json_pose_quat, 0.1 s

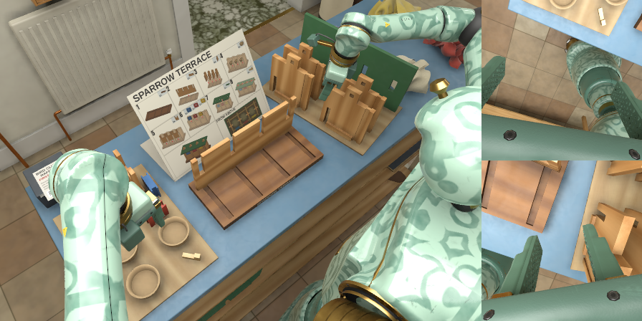R 435 -306 240, 16 4 -99, 42 -91 3, 44. L 402 360 402, 0 0 -100, 0 -100 0, 110. Base. Camera 111 406 1005, 37 -41 -83, -74 -67 0
{"right": {"position": [0.435, -0.306, 0.240], "rotation": [0.000, -0.973, -0.217, -0.081], "gripper": 0.044}, "left": {"position": [0.402, 0.360, 0.402], "rotation": [0.001, 1.000, 0.000, 0.000], "gripper": 0.110}, "base": [0.000, 0.000, 0.000]}

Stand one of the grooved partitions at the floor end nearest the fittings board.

{"right": {"position": [0.413, -0.350, 0.244], "rotation": [0.002, -0.989, -0.117, -0.090]}, "left": {"rotation": [0.000, 1.000, 0.000, 0.000]}}
